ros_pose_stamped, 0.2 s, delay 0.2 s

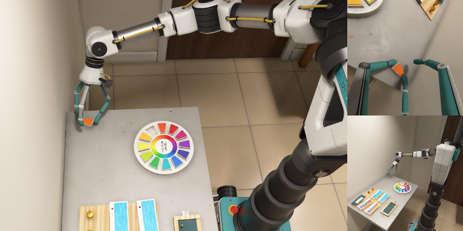R 686 -253 47, 17 53 -83, 95 14 28, 57, tips 0 -35 199, 30 17 200, -30 18 200. Base. Camera 510 485 1251, -9 -53 -84, -100 3 9
pose: {position: {x: 0.6856, y: -0.2528, z: 0.0474}, orientation: {x: -0.598, y: -0.747, z: -0.271, w: 0.106}}
gripper: {position: 0.0568}
thumb: {thumb_x: 0.0000, thumb_y: -0.0346, thumb_z: 0.1992}
index: {index_x: 0.0301, index_y: 0.0173, index_z: 0.1996}
middle: {middle_x: -0.0304, middle_y: 0.0177, middle_z: 0.2000}
base: {forward: 0.0000, left: 0.0000, turn_left: 0.000}

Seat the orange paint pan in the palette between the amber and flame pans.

pose: {position: {x: 0.6866, y: -0.2541, z: 0.0441}, orientation: {x: -0.601, y: -0.746, z: -0.269, w: 0.104}}
gripper: {position: 0.0566}
thumb: {thumb_x: 0.0000, thumb_y: -0.0353, thumb_z: 0.1991}
index: {index_x: 0.0296, index_y: 0.0168, index_z: 0.1989}
middle: {middle_x: -0.0302, middle_y: 0.0177, middle_z: 0.2000}
base: {forward: 0.0000, left: -0.0002, turn_left: 0.000}
